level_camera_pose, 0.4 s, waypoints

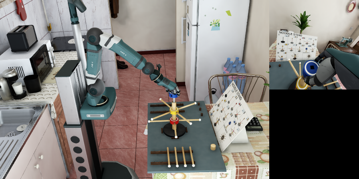R 173 876 1450, 25 92 30, 77 0 -63, 32, tips 16 14 124, 15 77 125, 6 44 63. Base. Camera 1192, -4 50 87, 100 8 0
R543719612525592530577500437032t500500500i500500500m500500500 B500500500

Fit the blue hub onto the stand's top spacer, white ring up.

R544720615526591531578499437017t500510499i501491499
